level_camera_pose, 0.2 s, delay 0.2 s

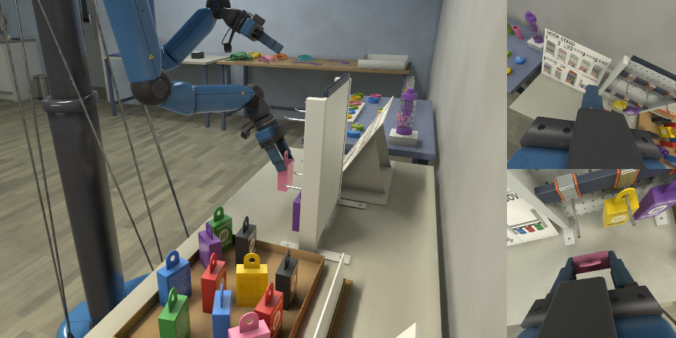R 95 424 1081, 45 87 -21, -42 0 -91, 61. L 77 103 1244, 83 54 -14, -12 -7 -99, 0. Base. Camera 1301, 0 38 93, 100 0 0
R524606520545587479458500409061 L519526561583554486488493401000 B500500500

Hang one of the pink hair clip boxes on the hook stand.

R532608520546587480461500408054 L519526561583554486487493401000
